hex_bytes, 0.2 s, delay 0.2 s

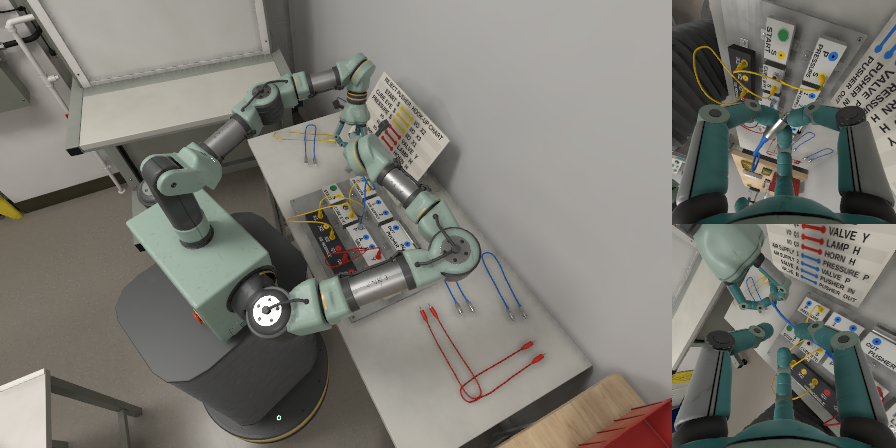R 66 728 751, -1 68 73, 39 67 -63, 28, tips 0 -23 146, 19 11 146, -19 11 146. L 55 817 869, -5 95 -32, 35 32 88, 11, tips 0 12 131, 14 -7 131, -11 -5 131. Base. Camera 1044, 0 82 57, 100 0 0

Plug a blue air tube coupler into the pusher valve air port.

7D07B989E9567DCB21CD1800800800800800800800800800800800800800800800FFF800800800800800800800800800800800800
